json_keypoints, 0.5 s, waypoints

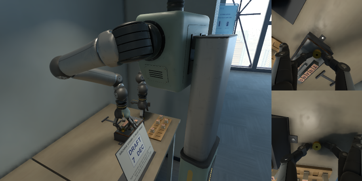R 370 -207 797, 0 0 -100, 43 -90 0, 36, tips 0 -28 145, 23 101 131, 0 26 146, -23 102 130. L 320 59 867, 0 0 -100, 70 71 0, 20, tips 0 20 144, 23 -85 142, 0 -17 146, -23 -85 142. Base. Camera -237 598 1423, 59 -71 -37, -77 -63 -3
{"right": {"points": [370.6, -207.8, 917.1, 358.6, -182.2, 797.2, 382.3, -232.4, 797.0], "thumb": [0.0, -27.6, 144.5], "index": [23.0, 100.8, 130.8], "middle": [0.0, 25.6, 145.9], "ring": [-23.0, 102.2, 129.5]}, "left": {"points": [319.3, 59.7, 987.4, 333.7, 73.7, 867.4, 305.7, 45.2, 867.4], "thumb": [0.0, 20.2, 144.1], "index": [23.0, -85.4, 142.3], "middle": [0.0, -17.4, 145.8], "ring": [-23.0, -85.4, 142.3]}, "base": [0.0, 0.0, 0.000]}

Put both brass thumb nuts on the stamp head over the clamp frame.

{"right": {"points": [370.7, -208.8, 917.5, 364.3, -196.1, 797.6, 376.2, -221.2, 797.5], "thumb": [0.0, -16.7, 143.4], "index": [23.0, 101.4, 130.2], "middle": [0.0, 12.7, 143.8], "ring": [-23.0, 100.2, 130.5]}, "left": {"points": [319.5, 59.4, 987.6, 328.8, 68.2, 867.6, 311.0, 50.0, 867.6], "thumb": [0.0, 9.2, 140.3], "index": [23.0, -89.8, 139.5], "middle": [0.0, -1.2, 139.2], "ring": [-23.0, -89.8, 139.5]}}
